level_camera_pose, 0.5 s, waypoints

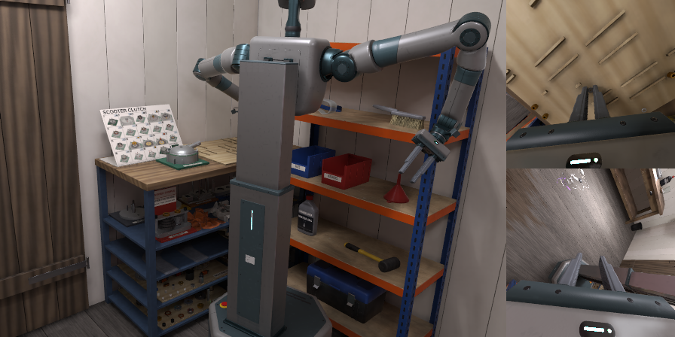R 572 426 1464, -61 70 -36, -78 -60 16, 42. L -15 570 2474, 0 100 0, -23 0 97, 13. Base. Camera 1470, 1 28 96, 100 -4 0
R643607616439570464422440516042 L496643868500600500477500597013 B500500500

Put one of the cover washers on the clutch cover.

R643606616439571464422440516043 L461624843500600500498500600000
